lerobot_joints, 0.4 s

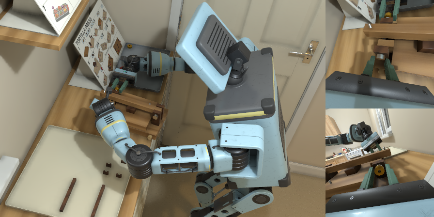R joints 65 38 -40 66 -39 68 -89, 591 -191 76, 16 99 -1, 98 -16 -6, 33. L joints 102 18 -84 73 -84 50 -57, 614 -41 71, 17 -64 -75, -94 14 -33, 28. Torso joints 429. Base. Camera 266 1184 1380, 5 -71 -71, -98 -17 10
{"right_j1.pos": 65.1, "right_j2.pos": 37.8, "right_j3.pos": -39.8, "right_j4.pos": 66.5, "right_j5.pos": -38.6, "right_j6.pos": 68.1, "right_j7.pos": -89.1, "right_grip.pos": 30, "left_j1.pos": 102.3, "left_j2.pos": 17.8, "left_j3.pos": -84.2, "left_j4.pos": 72.7, "left_j5.pos": -83.6, "left_j6.pos": 50.5, "left_j7.pos": -56.9, "left_grip.pos": 26, "t1.pos": 429.5, "forward.pos": 0.0, "left.pos": 0.0, "turn_left.pos": 0.0}

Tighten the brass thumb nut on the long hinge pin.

{"right_j1.pos": 62.6, "right_j2.pos": 35.2, "right_j3.pos": -33.1, "right_j4.pos": 66.7, "right_j5.pos": -44.7, "right_j6.pos": 70.4, "right_j7.pos": -121.1, "right_grip.pos": 30, "left_j1.pos": 104.3, "left_j2.pos": 4.4, "left_j3.pos": -80.6, "left_j4.pos": 43.1, "left_j5.pos": -67.1, "left_j6.pos": 75.2, "left_j7.pos": -63.7, "left_grip.pos": 26, "t1.pos": 429.5, "forward.pos": -0.1, "left.pos": 0.1, "turn_left.pos": 0.0}
